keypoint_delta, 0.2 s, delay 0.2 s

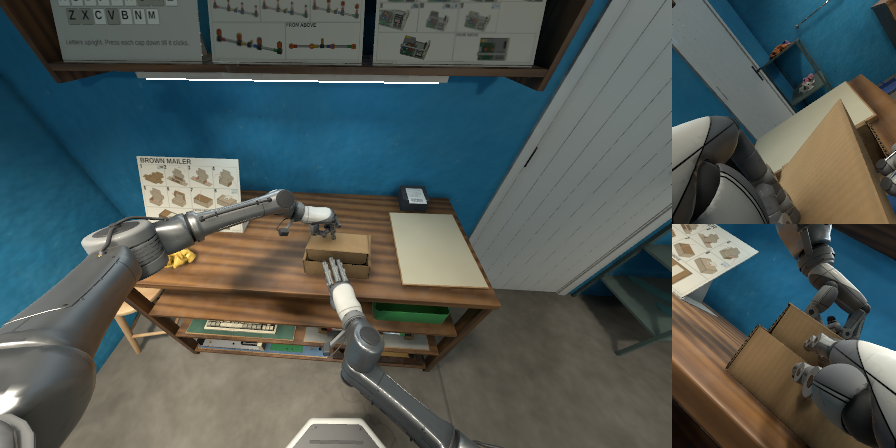R -5 671 377, -16 82 55, -23 -57 79, 39, tips 30 105 101, 29 155 104, 3 165 111, -19 153 109. L -11 575 545, 34 94 6, -93 35 -14, 0, tips 22 -47 87, 19 -51 134, 7 -47 81, -11 -43 72. Base. Head 1 43. Camera 1506, 0 69 73, 100 0 0

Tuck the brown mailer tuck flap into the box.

R510487466500502496499497504t499500500i500499501m499504496r499503496 L499512496500501499500501499t500500500i501504498m500500500r500500500 B500500500 E500500
